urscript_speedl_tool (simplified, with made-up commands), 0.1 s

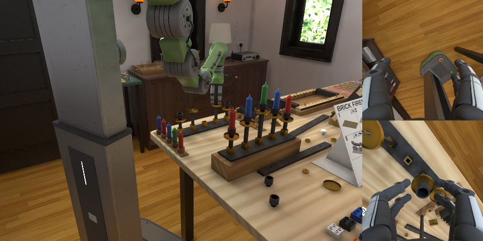R 180 449 1315, 0 100 0, 20 0 98, 50, tips 19 -32 147, 18 34 146, -18 33 147, -18 -34 147. L -549 471 1263, 0 100 0, 99 0 16, 126, tips 18 74 147, 18 -74 147, -18 -74 147, -18 74 147. Base. Camera 599, -1 40 92, 100 2 0

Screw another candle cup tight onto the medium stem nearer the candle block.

right: speedl(in_tool([-0.001, 0.001, -0.057, 0.00, 0.00, 0.00]), a=5)
right: rq_move(159)
right: set_thumb([0.000, 0.000, 0.000])
right: set_index([0.000, 0.000, 0.000])
right: set_middle([0.000, 0.000, 0.000])
right: set_ring([0.000, 0.000, 0.000])
left: speedl(in_tool([0.000, 0.000, 0.000, 0.00, 0.00, 0.00]), a=5)
left: rq_move(0)
left: set_thumb([0.000, 0.000, 0.000])
left: set_index([0.000, 0.000, 0.000])
left: set_middle([0.000, 0.000, 0.000])
left: set_ring([0.000, 0.000, 0.000])
set_base([0.000, 0.000, 0.00])
